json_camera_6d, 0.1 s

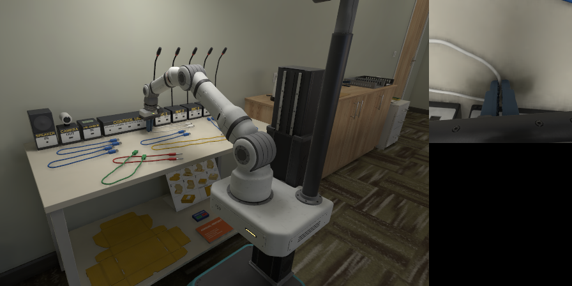R -363 -77 1418, -17 86 48, -62 28 -73, 4. Base. Camera 1301, 3 -92 -38
{"arm": {"position": [-0.363, -0.077, 1.418], "rotation": [0.763, 0.425, -0.486, -0.622, 0.283, -0.730], "gripper": 0.004}, "base": [0.000, 0.000, 0.000]}

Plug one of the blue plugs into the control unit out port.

{"arm": {"position": [-0.363, -0.077, 1.418], "rotation": [0.762, 0.426, -0.487, -0.624, 0.283, -0.728], "gripper": 0.000}, "base": [0.000, 0.000, 0.000]}
